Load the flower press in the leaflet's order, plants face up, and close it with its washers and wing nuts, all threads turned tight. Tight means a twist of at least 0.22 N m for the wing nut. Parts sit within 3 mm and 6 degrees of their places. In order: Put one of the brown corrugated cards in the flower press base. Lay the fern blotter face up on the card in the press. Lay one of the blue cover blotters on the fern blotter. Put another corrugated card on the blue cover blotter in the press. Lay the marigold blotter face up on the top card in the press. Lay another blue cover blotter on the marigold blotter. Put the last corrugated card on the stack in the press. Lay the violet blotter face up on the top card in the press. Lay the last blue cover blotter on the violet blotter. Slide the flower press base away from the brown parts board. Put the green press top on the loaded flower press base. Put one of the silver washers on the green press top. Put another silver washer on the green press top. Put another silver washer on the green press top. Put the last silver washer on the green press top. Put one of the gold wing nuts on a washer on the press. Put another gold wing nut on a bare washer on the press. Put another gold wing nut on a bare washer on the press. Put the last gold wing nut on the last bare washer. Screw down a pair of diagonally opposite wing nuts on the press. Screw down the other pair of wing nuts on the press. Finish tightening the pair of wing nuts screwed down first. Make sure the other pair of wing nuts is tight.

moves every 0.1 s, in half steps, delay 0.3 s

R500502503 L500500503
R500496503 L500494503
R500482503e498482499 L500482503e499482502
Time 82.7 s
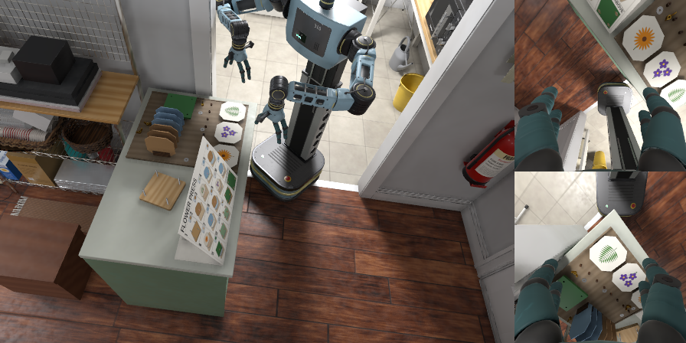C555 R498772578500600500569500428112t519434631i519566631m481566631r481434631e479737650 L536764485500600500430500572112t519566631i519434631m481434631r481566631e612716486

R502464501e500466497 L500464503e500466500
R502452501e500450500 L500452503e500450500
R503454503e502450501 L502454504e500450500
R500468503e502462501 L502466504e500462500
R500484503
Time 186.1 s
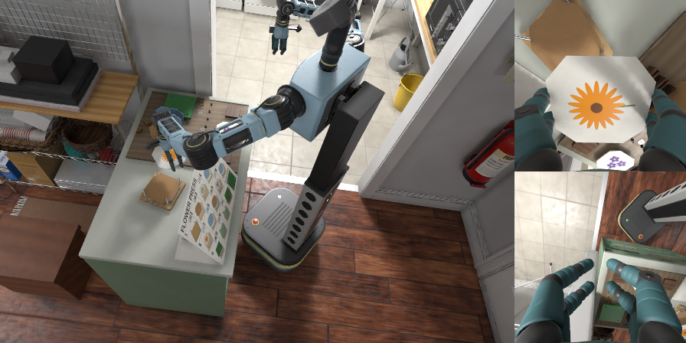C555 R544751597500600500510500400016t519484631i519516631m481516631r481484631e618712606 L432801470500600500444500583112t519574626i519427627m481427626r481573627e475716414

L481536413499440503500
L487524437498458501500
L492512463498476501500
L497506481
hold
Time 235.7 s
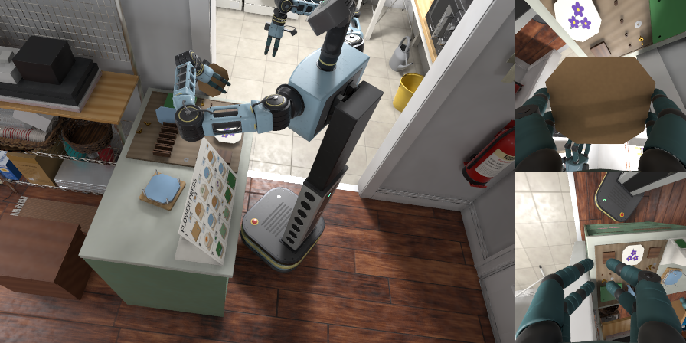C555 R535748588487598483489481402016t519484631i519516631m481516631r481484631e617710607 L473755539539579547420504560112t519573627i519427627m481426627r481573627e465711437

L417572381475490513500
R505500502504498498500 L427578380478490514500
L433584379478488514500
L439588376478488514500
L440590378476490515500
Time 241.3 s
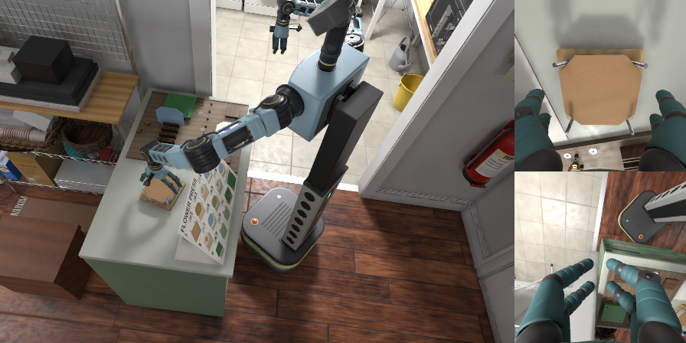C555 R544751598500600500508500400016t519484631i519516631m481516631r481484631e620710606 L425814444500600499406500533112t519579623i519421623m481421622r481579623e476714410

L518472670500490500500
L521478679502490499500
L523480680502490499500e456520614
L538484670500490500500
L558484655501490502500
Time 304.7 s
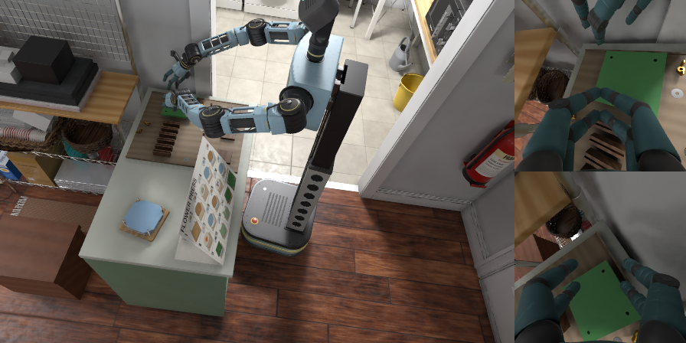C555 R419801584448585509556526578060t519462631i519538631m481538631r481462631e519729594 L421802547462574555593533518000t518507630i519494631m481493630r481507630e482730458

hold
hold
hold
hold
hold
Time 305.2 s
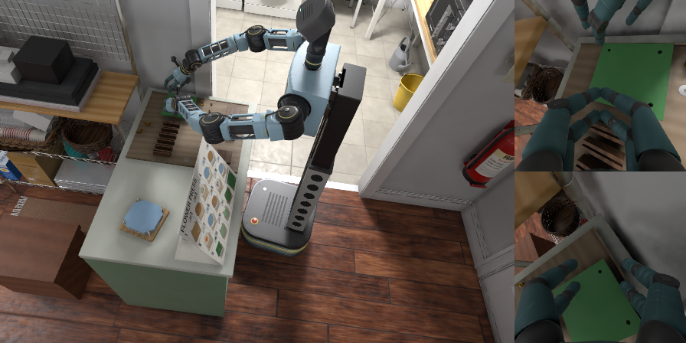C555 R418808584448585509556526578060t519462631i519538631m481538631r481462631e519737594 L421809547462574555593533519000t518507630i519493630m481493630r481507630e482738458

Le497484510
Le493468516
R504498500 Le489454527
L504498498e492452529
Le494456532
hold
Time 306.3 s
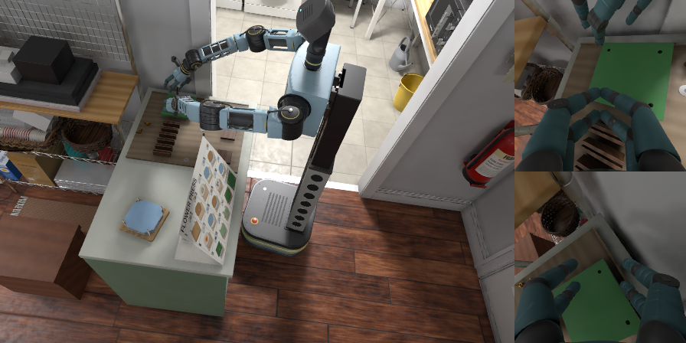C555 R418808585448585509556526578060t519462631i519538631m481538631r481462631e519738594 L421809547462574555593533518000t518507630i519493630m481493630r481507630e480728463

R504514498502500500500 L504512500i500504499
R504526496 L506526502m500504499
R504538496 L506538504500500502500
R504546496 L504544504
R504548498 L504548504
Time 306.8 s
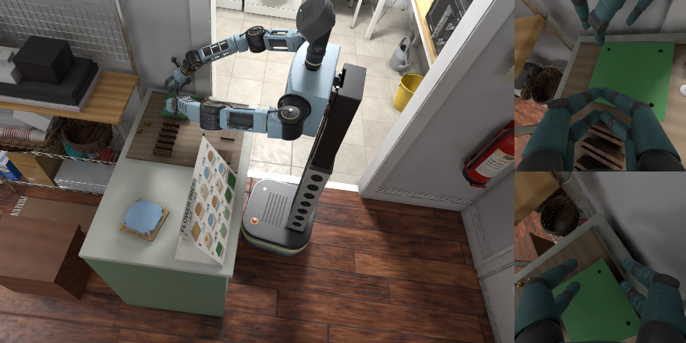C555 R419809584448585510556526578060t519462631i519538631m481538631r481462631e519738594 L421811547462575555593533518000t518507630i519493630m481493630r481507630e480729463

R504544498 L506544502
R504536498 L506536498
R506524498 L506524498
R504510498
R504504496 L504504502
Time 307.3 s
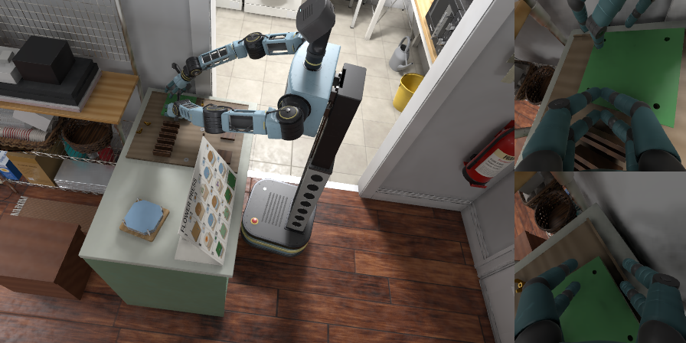C555 R418818584448585510556526579060t519462631i519538631m481538631r481462631e518742588 L421819548462574555592534518000t518507630i519493631m481494630r481507630e483737467

R504500492 L504500504
R503498488 L507498510
R505496484 L507496512
R505496486 L507496512
R505496488 L507496510
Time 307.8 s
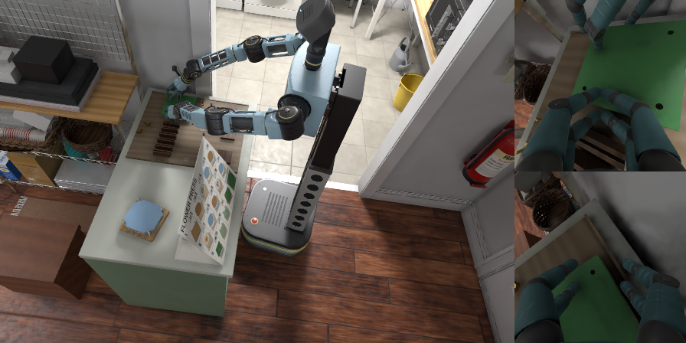C555 R418821584448585510556525579060t519462631i519538631m481538631r481462631e518744584 L421822549462574555592534518000t518507630i519493631m481494630r481507630e485740468

hold
Rm500494500 Lm500503498
R504498492m500491500
Rm500490500
Rm500488499
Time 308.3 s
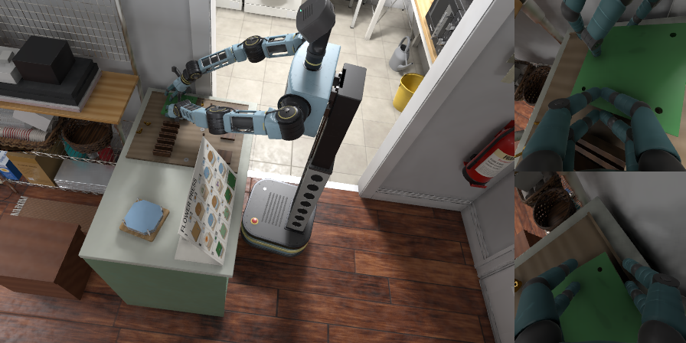C555 R418821582448585510556525579060t519462631i519538631m481544631r481462631e518744584 L421822550462574555592534518000t518507630i519493631m481493631r481506630e486741470

Rm500487499
Rm500486499
R504492494m500485499 L506490504r500499499
R504486492m500484499 L508484506
R504472492m500483499 L508472506
R505462490m500482499 L508460506r500501500
R505450490m500481499 L508450504m500504498r500501500
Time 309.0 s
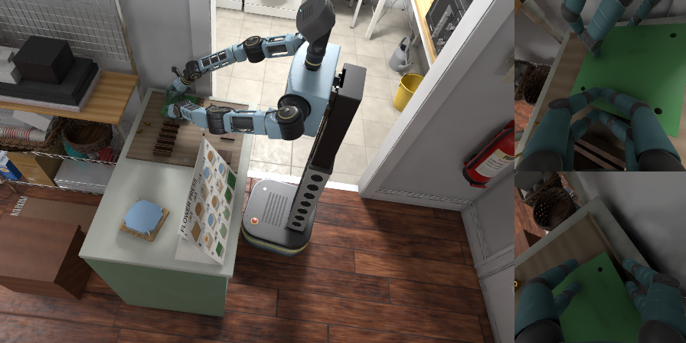C555 R418821582448585510556525579060t519462631i519538631m481544631r481462631e517744583 L421822550462575555592534518000t518507630i519493631m481492630r481505629e486741470

R505440490m500480499 L510440503e479448489
R509430487 L514430501r500501501
R513418483m500479498 L518418497t500499499e478430471
R521406479m500479498 L526404493e480424457
R525394475m500478498r500500501 L532394490m500504498r500502501e483418451
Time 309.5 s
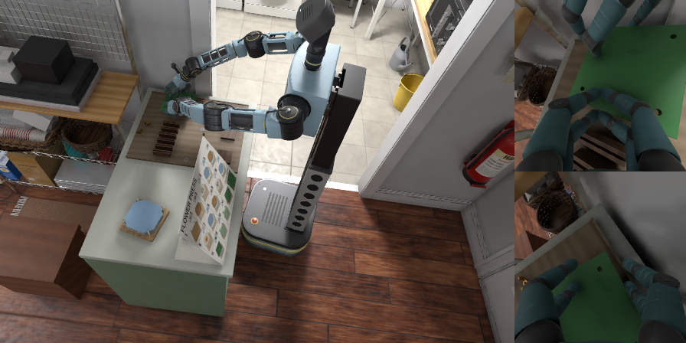C555 R418814582448585511556525579060t519462631i519538631m481543631r481462631e518740589 L421816550462575554592534518000t518507630i519493631m481491630r481504628e483734468

R528386472m500478497 L535386488
R528384470m500478497 L537384486r500503501
R528382470m500477497r500501500 L537382486t500496499i500505498m500507498r500501501
R530382470m500477496 L535384486t500495499i500507497m500509497r500499501
R532384470498502498500m500477496 L535384486502502498500m500510497r500498501
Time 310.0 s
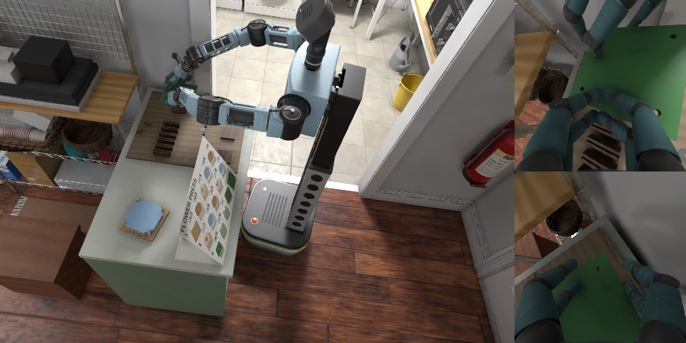C555 R421799580448584511556525579060t519462631i519538631m481541631r481461631e521732600 L423800549461575554592534518000t518507630i519494630m481490631r481503627e478718460

R534386470498504498500m500477496 L537388486502504498500e512434457
R542394468498508498500m500477496 L541394484502510498500m500511496
R552402463498514500500m500477496 L545404479502514500500r500498500
R566414456498520500500 L549416473502522500500
R579426451498528500500m500476496 L554428469502528500500i500508497
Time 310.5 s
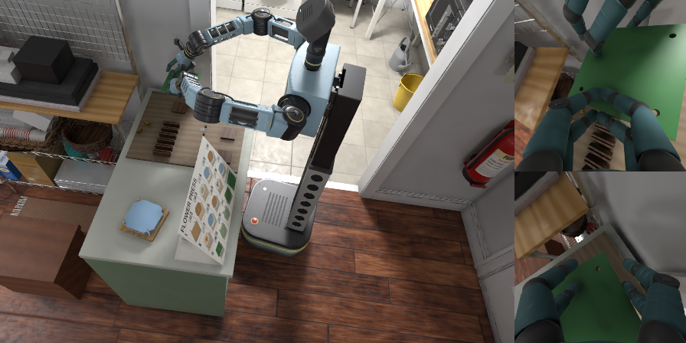C555 R427775576448585511556525579060t519462631i519538631m481540631r481462631e524723606 L430776544461575554592534518000t518506630i519494631m481490631r481501627e479703450

R587436447498532498500 L558436467502534500500t500496498m500512496
R593440445498536498500 L560442465502536498500r500498500
R595444445498538498500 L562444464502538498500
R593446445498538500500m500475495r500501499 L562448466502538498500m500513495
R585452449498536500500 L558452471502536500500
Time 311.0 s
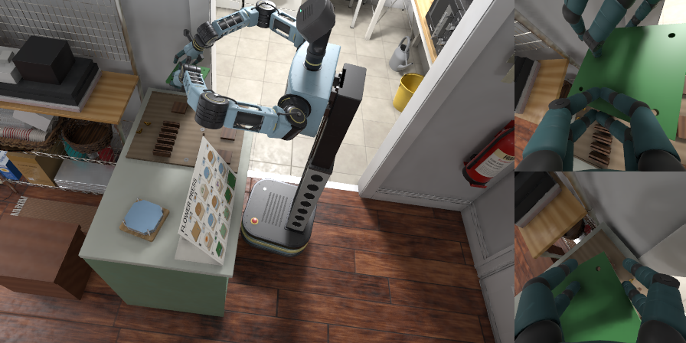C555 R440759570449584518566525571060t519462631i519538631m481540631r481462631e526716610 L438760538469575559594534506000t518506630i519494631m481490632r481500627e482696437

R576456456498532500500 L553458477502532500500
R556466465498524500500m500474495 L541468486502524500500
R539476474498518500500 L532478492502516498500
R523484483 L522488499502510498500
Rr500500501
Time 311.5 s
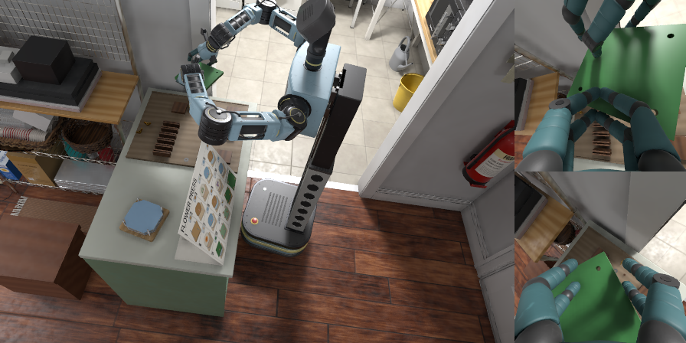C555 R457749561455584529580525554060t519462631i519538631m481539631r481462631e525711608 L449750530483575565593534484000t518505630i519494631m481489633r481499627e486697424

Rm500474495
R502496492
hold
Rm500473495
hold
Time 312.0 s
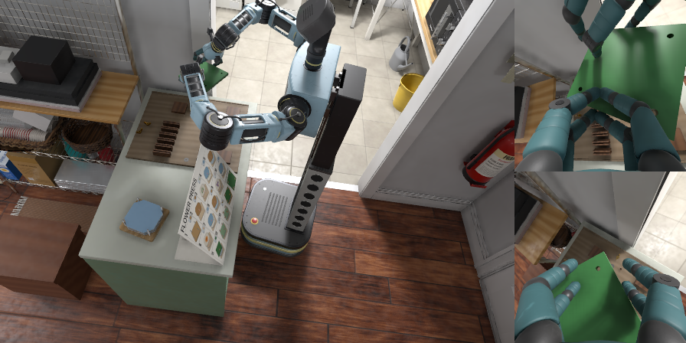C555 R462747558457585532584525548060t519462631i519538631m481539631r481462631e524709607 L452748528488574566591534478000t518505630i519494631m481489633r481499627e487698421

B498502499
Rm500473494 B496506496
B493511493
B490516491
B486520489
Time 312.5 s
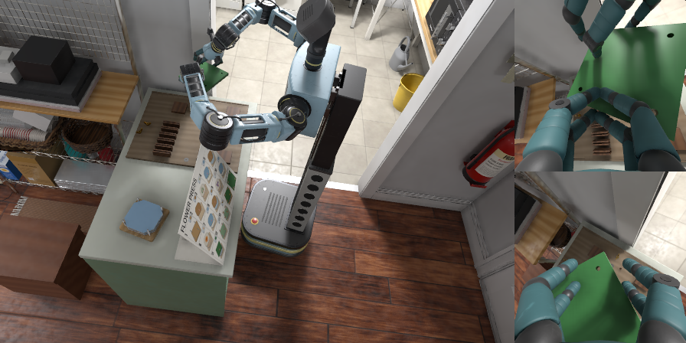C555 R463747558457585532584524548060t519462631i519538631m481539631r481462631e524709606 L452748528489575566591534477000t518505630i519494631m481489633r481499627e487698421

Rm500472494 B483524486
B481528483
B479532480
B476536478
B473540477
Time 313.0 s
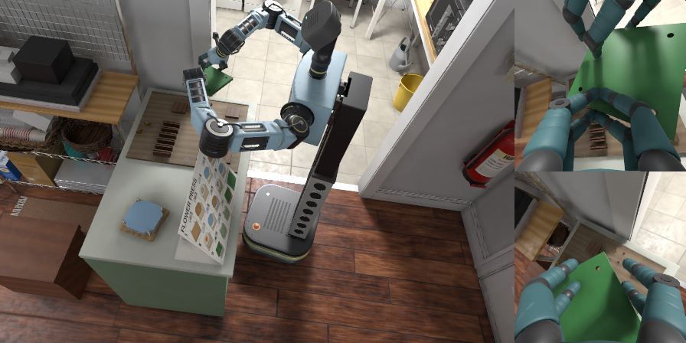C555 R468747552459585533586524545060t519462631i519538631m481539631r481462631e532709598 L456748522491575566591534474000t518505630i519494631m481489633r481499627e487698414

B471544475
Rr500499500 L511498502 B469547472
B468550470
B466553469
Rm500471494 B464555468
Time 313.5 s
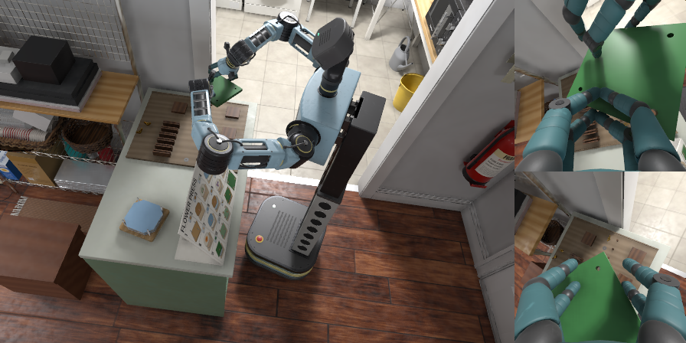C555 R481747536462585537590524537060t519462631i519538631m481539631r481462631e547709578 L467748508497575567588534466000t518505630i519494631m481489633r481499627e487698399

B463557467
B462559466
B461560465
B460561464
B460562463
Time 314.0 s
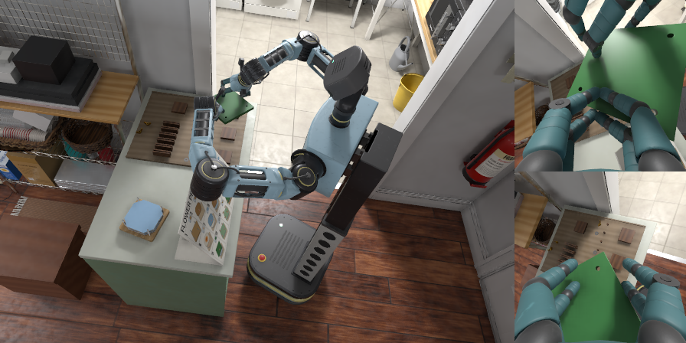C555 R494747516466585541593524527060t519462631i519538631m481539631r481462631e565709548 L477748490504575566583534456000t518505630i519494631m481489633r481499627e485698377

Rr500500499 B460563463
B460563463
B460563463
Rr500501500 B460562464
B460561464
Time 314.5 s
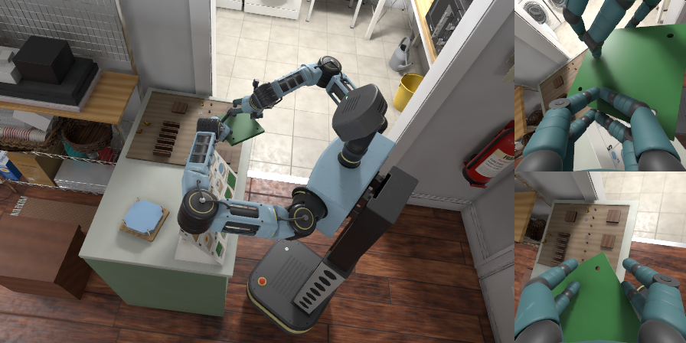C555 R509747487473585546596524513060t519462631i519538631m481538631r481461631e582709512 L487747463514575565576534444000t518505630i519494631m481489633r481499627e480698353

B461560465
B462558466
B464556467
Rr500502501 B465554468
B466552470
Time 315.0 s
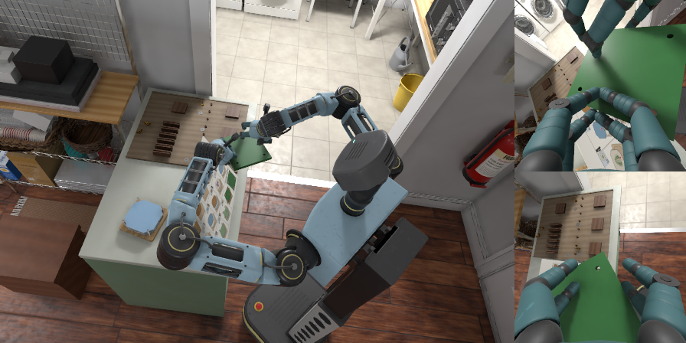C555 R518747458479585549597524500060t519462631i519538631m481538631r481461630e594710472 L493747437523574563568534435000t518505630i519494631m481489633r481499627e471699329

B468549471
B471545473
Rm500471493 B472542475
B474539477
B477535479
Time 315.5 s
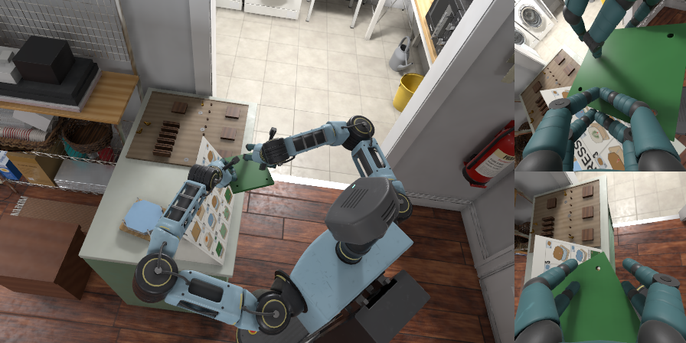C555 R522747435484585551596524489060t519462631i519538631m481538631r481462631e600710438 L495747417530574560561534428000t518505630i519494631m481489633r481499627e461699310

Rr500502500 B480530482
B482526485
Rm500470493 B485523487
B488519489
B491514492
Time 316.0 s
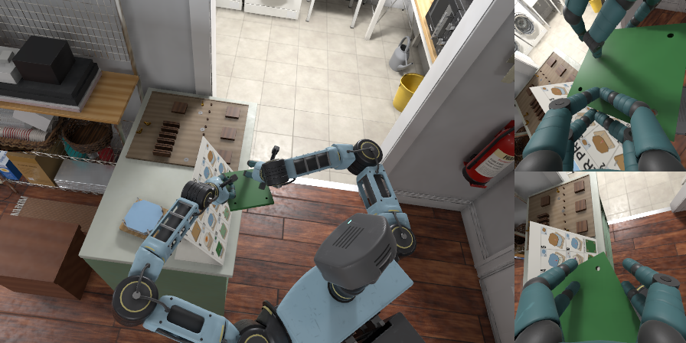C555 R523746415489585552595524481060t519462631i519538631m481538631r481462631e602710413 L496747400535574557554534423000t518505630i519494631m481489633r481499627e452699298

B493509494
hold
B499502498
B501505497
Rr500503499 B503511495
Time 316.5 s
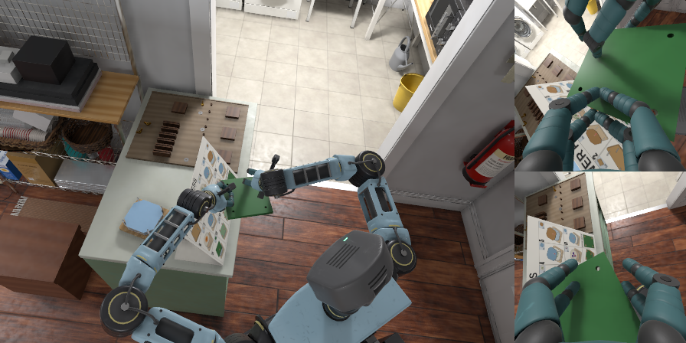C555 R524747408491585553594524478060t519462631i519538631m481538631r481462631e602710402 L495748394537574556551534421000t518505630i519494631m481489633r481499627e448699292

B505517492
B505523489
B506528486
Rr500501500 B508533483
B510538480
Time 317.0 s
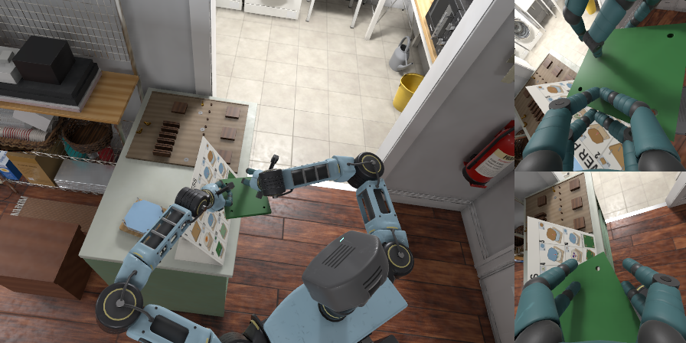C555 R523747408491585552594525476060t519462631i519538631m481538631r481463631e599710400 L494747394537575555550534420000t518505630i519494631m481489633r481499627e444699293

B510542478
Rr500500501 B511546476
B513550474
B514554473
B514557471
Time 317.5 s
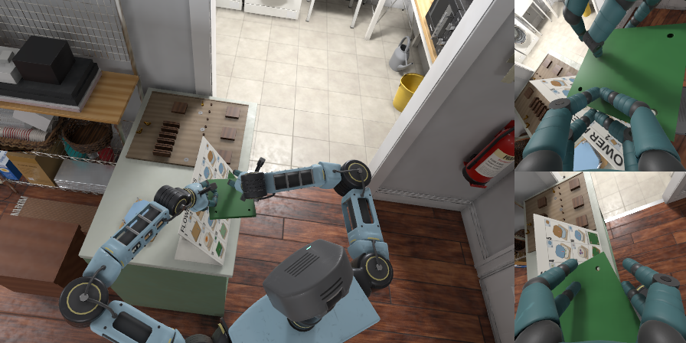C555 R512747406495585553592524470060t519462631i519538631m481538631r481463631e588709392 L482747393541575552545534417000t518505630i519494631m481489633r481499627e426699296

B515560469
Rr500499500 B516563468
B516564467
B517565466
B517566466
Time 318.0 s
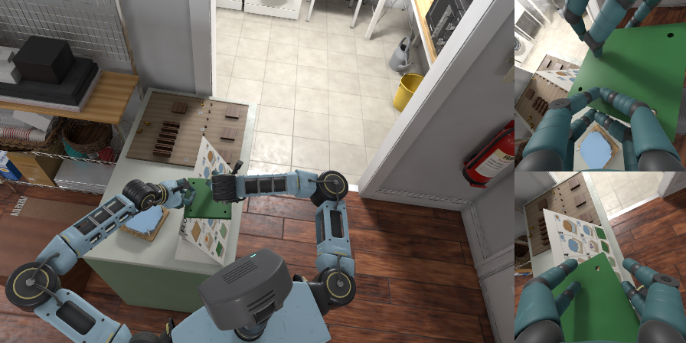C555 R493747402501585553588524459060t519462631i519538631m481538631r481463631e570710381 L462747394547575547535534412000t518505630i519494631m481489633r481499627e398699303

B517567466
B517567466
Rr500499500 B517567466
B517566466
B517564467
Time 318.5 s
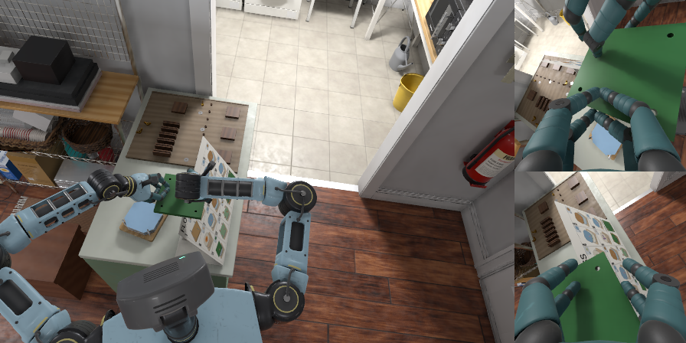C555 R472747402508585553582524448060t519462631i519538631m481538631r481462631e546710371 L441747397553575541523534409000t518505630i519494631m481489633r481499627e366699315

B516562468
B515559469
B514556471
B513554473
B513550474
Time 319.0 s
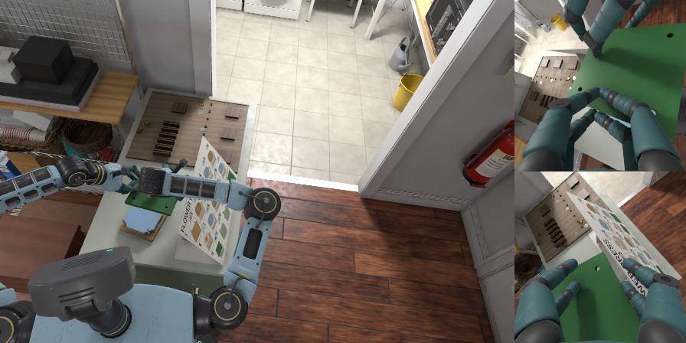C555 R454747404514585551576524439060t519462631i519538631m481538631r481462631e522709364 L422748403557574535513534407000t518505630i519494631m481489633r481499627e336699331

B512546476
B510542479
B509538481
B508532483
B506527486
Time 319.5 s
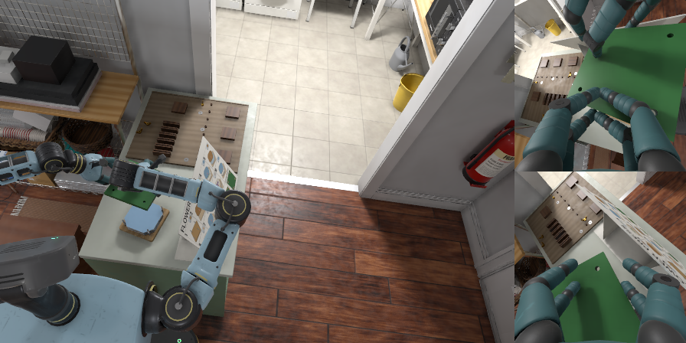C555 R437747407520585550569524431060t519462631i519538631m481538631r481462631e502709360 L405748410561574528502534406000t518505630i519494631m481489633r481499627e313698347

B505522489
Rm500471493 B504517492
B503511494
hold
hold
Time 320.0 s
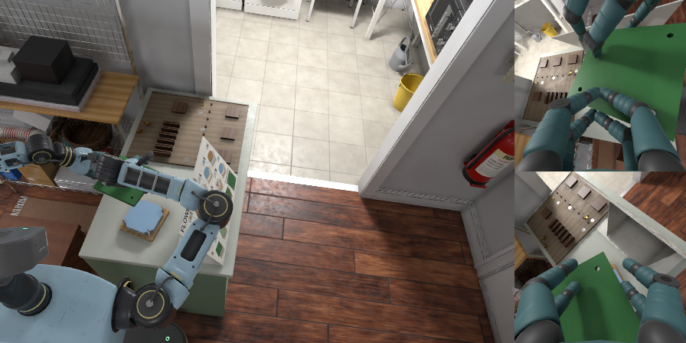C555 R429747409522585548565524428060t519462631i519538631m481538631r481462631e490709359 L397747414562574525497534406000t518505630i519494631m481489633r481499627e301698357

R498496498
hold
hold
hold
R500506498500500498500 L498508498500500498500
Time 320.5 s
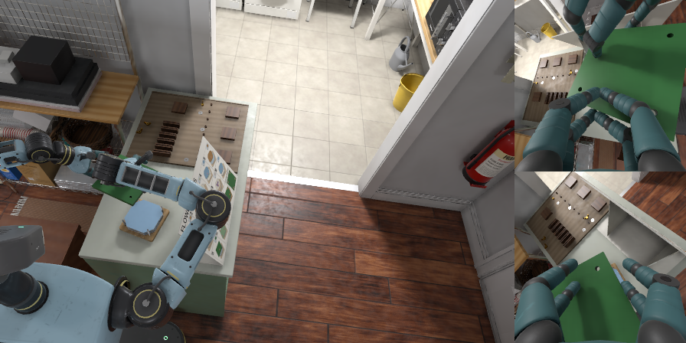C555 R429747410523585548564524427060t519462631i519538631m481538631r481462631e488709359 L397747414562575524496534406000t518505630i519494631m481489633r481499627e299698359

R502516498500498498500 L498518498500498498500
R504534501503498496500 L500538498503496496500
R499550504505496495500m500477494 L502558498503496492500
R497570508505496495500 L502580498505494491500
R495586509505494493500m500482495r500503499 L502598498505494491500
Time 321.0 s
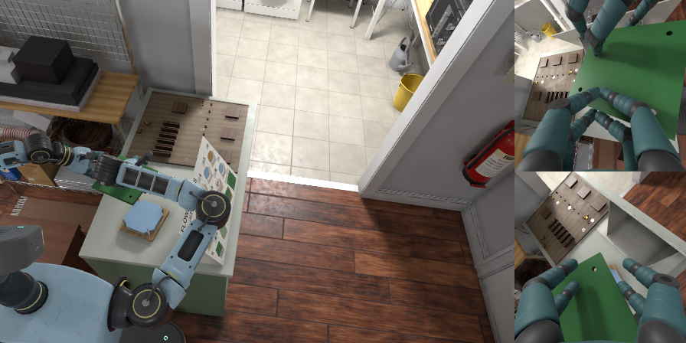C555 R429748410523584548565523428060t519462631i519538631m481532631r481460631e488710359 L396749415562574525497534406000t519505630i519494631m481489633r481499627e298699359

R495600507m500484496 L505610497503494492500e510534516
R497608506505496497500m500486497 L505616495503496492500
R498616502m500488497r500502500 L507620495
R496620499m500489498 L505622493
R496622497m500491498 L505622493
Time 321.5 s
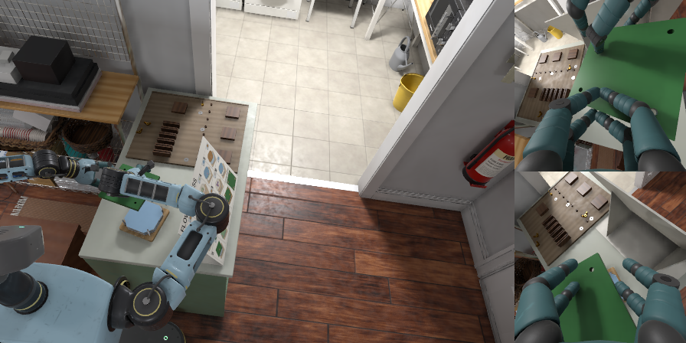C555 R429761412526582551569522431060t519462631i519538631m481529630r481461631e488715360 L395764416564571529502536407000t518506630i519494631m481490633r481499627e298705360

R496622497m500492499 L505622493
R496622497m500493499r500501501 L505622493e526576516
R497616495m500493499 L505616493
R497600495m500494499 L503600492e518572505
R497578495m500494499 L503580492e514564500
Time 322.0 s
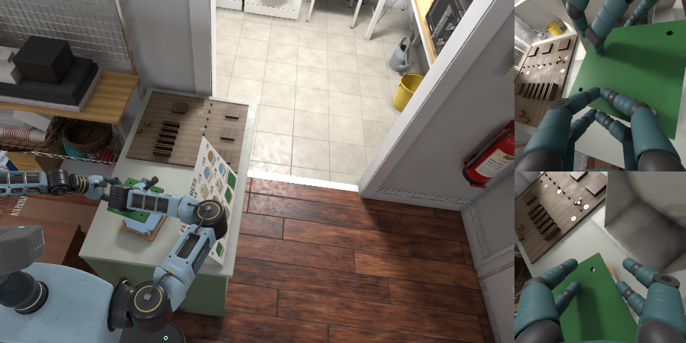C555 R429787412526581552570522432060t519462631i519538631m481532631r481463631e486726360 L396790416565569530504537407000t518506630i519494631m481490633r481500627e302714364

R499558496500500500500m500494499 L503558494e512548500
R498540498m500495499r500499500 L503542494e510534499
R498528498m500495499 L503528494t500498499i500505498m500509496r500501501
R498518498m500496499 L503518496i500504498m500508496r500502501
R498510498m500497499
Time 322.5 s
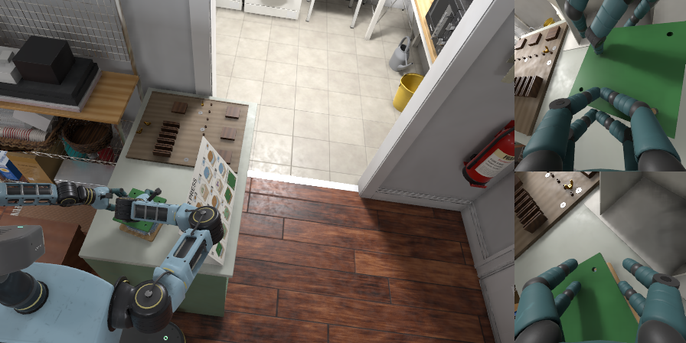C555 R429805412526581552570522432060t519462631i519538631m481534631r481463631e483734359 L396808416566569530504537407000t518506630i519494631m481490633r481501628e305727365

Rr500499500 Lt500498499m500507497
Li500504498
Rm500497500
hold
Rm500497500
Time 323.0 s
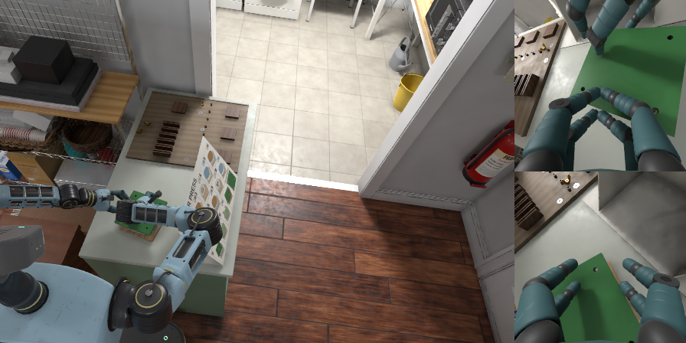C555 R429808412526581552570522432060t519462631i519538631m481536631r481462631e482736359 L396811416566569531504537407000t518507630i519494631m481491632r481503629e306730365

Rm500497500 Lm500506497r500501500
hold
Rm500497500
hold
Li500503498
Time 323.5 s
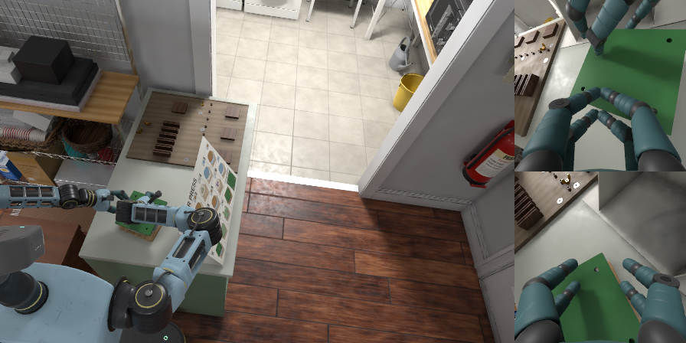C555 R429808412526581552570522432060t519462631i519538631m481537631r481462631e482737359 L396811416566569530504537407000t518507630i519494631m481491632r481504629e306730365

hold
Lm500504498
L503500494
hold
L503504494
L505506495
L505508493
L507506493
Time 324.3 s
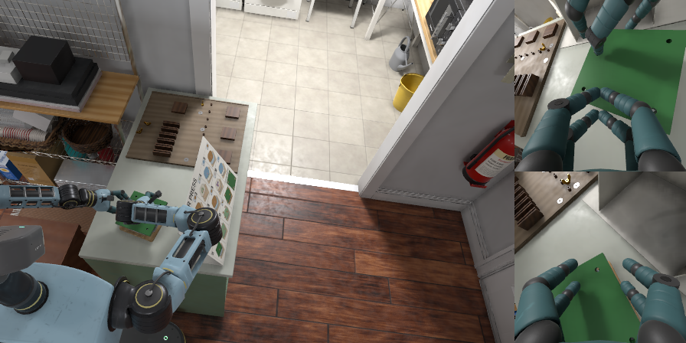C555 R429808412526581552570522432060t519462631i519538631m481538631r481462631e482737359 L396811416566569530504537407000t518506630i519493630m481492631r481505629e306730365

L507502493
L509500493
L509498493
Lr500501500
Rm500494499
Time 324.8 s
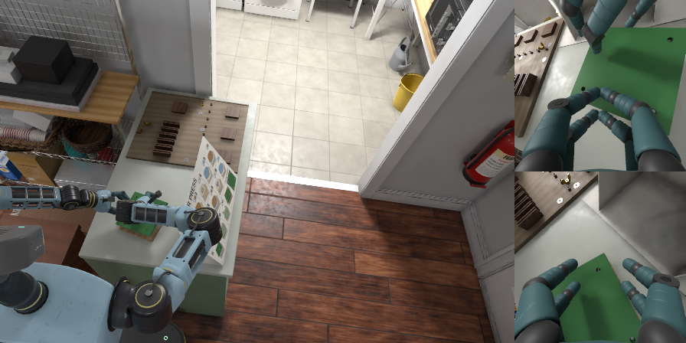C555 R429808412526581552570522432060t519462631i519538631m481539631r481462631e482737359 L396813415566569530504537407000t518506630i519493630m481492631r481504629e307731365

L503498496m500504498
Rm500493499
hold
hold
R500498498m500493500
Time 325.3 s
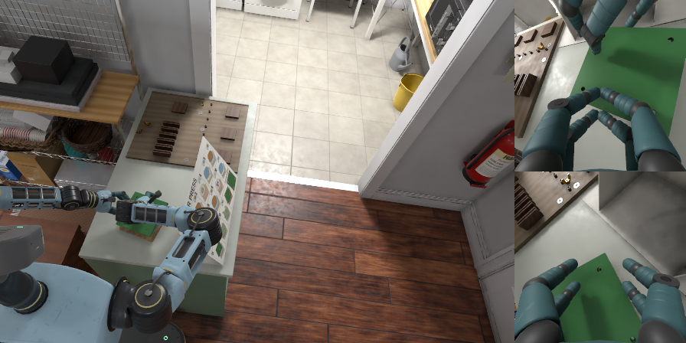C555 R429808412526581552570522432060t519462631i519538631m481540631r481462631e482737359 L397813415565569531504537407000t518506630i519493630m481491631r481504628e307732365

hold
R500500498m500493500 L503496494
R500502498500500502500m500493500 L503496494500500502500
R500506498499500506500 L505496495499500506500
R500506500499500508500 L505496495499500508500
R500508500499500510500 L505498495501500508500
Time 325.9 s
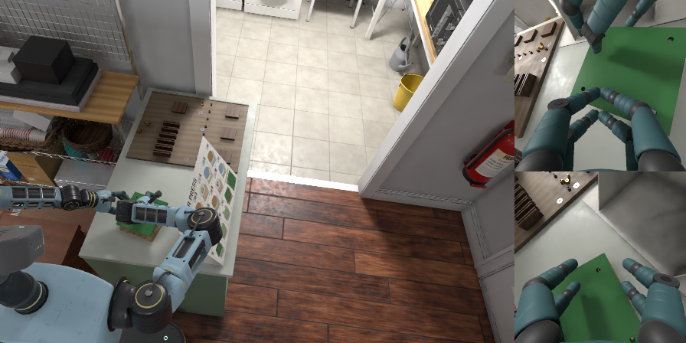C555 R429808412526581552570522432060t519462631i519538631m481539631r481462631e482737359 L396813416566569530504537407000t518506630i519493630m481492631r481504628e307731365

R500508500501500510500 L505498495501500508500
R500508498501500510500m500492500 L505498495499500508500
R500508498 L505500495
R500510498m500491499 L505504495499500504500
R498510500 L503506494r500502501
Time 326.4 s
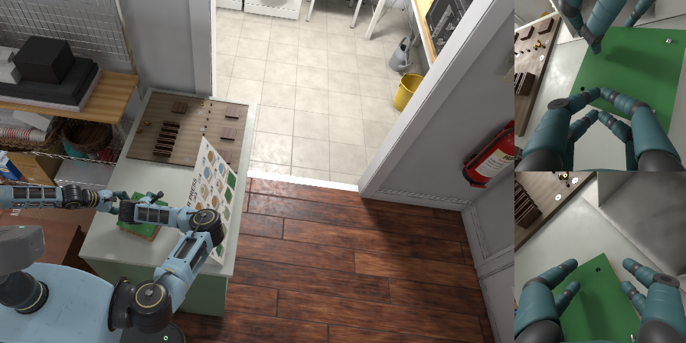C555 R429810412523583552569524432060t519462631i519538631m481539631r481462631e483737358 L397813415562572530502537407000t518506630i519493630m481492631r481504628e307731365

R498510498500500502500 L503508494
R498510498m500491499 L503510494
R498510498 L503510494
R498508498 L503508494
R498506498 L503506494
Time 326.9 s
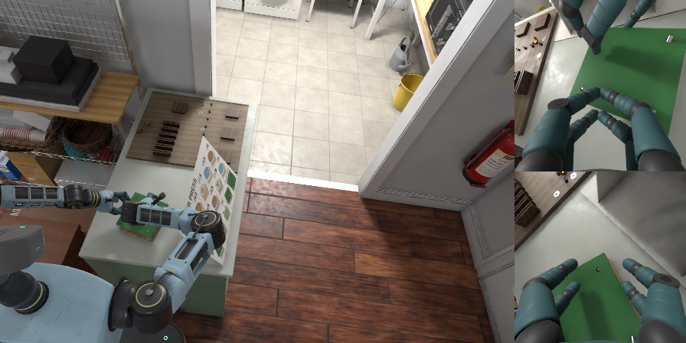C555 R429812412520583552568526432060t519462631i519538631m481539631r481462631e484738358 L397814415560574530501537407000t518506630i519493630m481491631r481504628e308732366

Rm500491499
hold
Lm500503499
Lt500499500
hold
